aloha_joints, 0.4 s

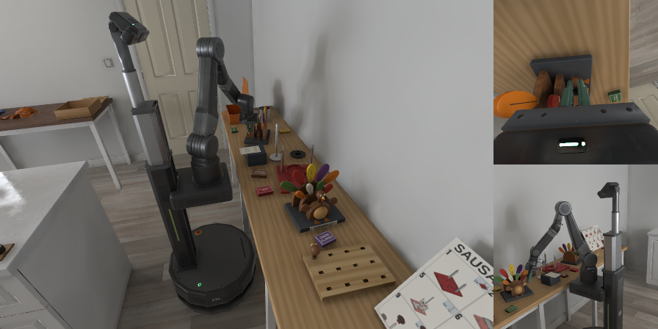R joints -56 31 104 11 26 158, 359 356 102, 12 32 -94, -94 35 0, 8. Torso joints 455. Base. Camera 107 -1051 744, 13 84 -53, 98 -19 -5
[-0.971, 0.536, 1.818, 0.183, 0.459, 2.749, 0.07, 0.455, 0.000, 0.000, 0.000]

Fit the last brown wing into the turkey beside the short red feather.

[-0.974, 0.559, 1.799, 0.183, 0.454, 2.751, 0.00, 0.455, 0.000, 0.000, 0.000]
